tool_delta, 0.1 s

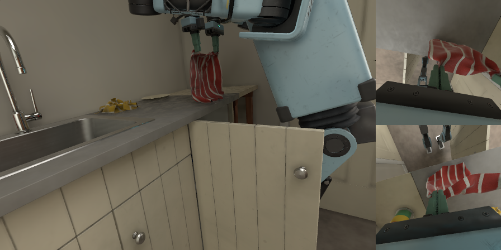R 153 -86 1051, -2 99 -10, -59 -9 -80, 2. L 53 -88 909, 8 100 6, 57 -9 81, 2. Base. Camera 1064, -3 26 96, 99 12 0

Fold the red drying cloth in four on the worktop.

R502513468500502500499 L498493466501498500498 B500500500
